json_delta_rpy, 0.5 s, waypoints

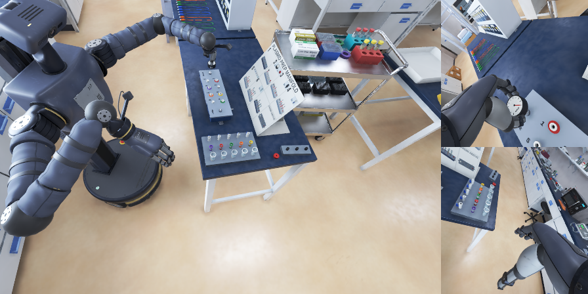R 485 -200 1034, 0 0 -100, 100 0 0, 96, tips 15 -12 123, 21 106 124, 4 106 125, -13 107 122, -28 104 102. L 543 485 921, 1 0 -100, 10 -100 0, 41, tips 15 -18 125, 23 -73 125, 6 -74 126, -10 -43 56, -22 -41 51. Base. Camera 716 -493 1663, -2 51 -86, 98 19 9

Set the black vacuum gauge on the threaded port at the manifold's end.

{"right": {"position": {"x": -0.5, "y": -0.4, "z": 0.6}, "rotation": {"roll": 0.0, "pitch": -0.1, "yaw": 0.0}}, "left": {"position": {"x": -5.1, "y": -5.1, "z": -10.0}, "rotation": {"roll": -0.3, "pitch": 0.7, "yaw": 4.2}, "grip": 0.28, "thumb": {"thumb_x": 1.1, "thumb_y": -18.1, "thumb_z": -3.2}, "index": {"index_x": -1.0, "index_y": 8.3, "index_z": -1.3}, "middle": {"middle_x": -0.1, "middle_y": 9.3, "middle_z": -2.3}, "ring": {"ring_x": -0.3, "ring_y": 0.4, "ring_z": 0.1}, "little": {"little_x": 0.5, "little_y": 0.4, "little_z": 0.4}}}
